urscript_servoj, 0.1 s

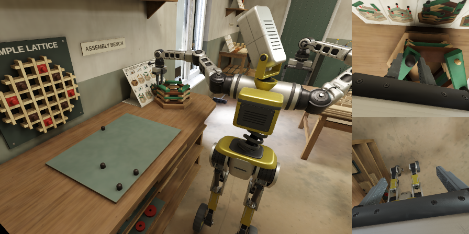R joints 129 39 -99 104 -57 97 -115, 378 -141 296, 0 0 -100, 0 -100 0, 110. L joints 108 38 90 59 72 88 -17, 242 710 159, 0 0 -100, 99 -17 0, 34. Torso joints 403. Base. Camera -907 -16 632, 78 39 -49, 47 -88 3
servoj([2.2436, 0.6748, -1.7359, 1.8202, -1.0014, 1.6986, -2.0032]) # right
rq_move(0) # right
servoj([1.8848, 0.6702, 1.5769, 1.0375, 1.2547, 1.5278, -0.3019]) # left
rq_move(176) # left
set_torso([0.403])
set_base([0.000, 0.000, 0.0000])

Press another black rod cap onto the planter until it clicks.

servoj([2.2430, 0.6755, -1.7364, 1.8216, -1.0022, 1.6976, -2.0029]) # right
servoj([1.8843, 0.6718, 1.5786, 1.0368, 1.2551, 1.5282, -0.3011]) # left
rq_move(172) # left
set_base([0.000, 0.000, -0.0001])
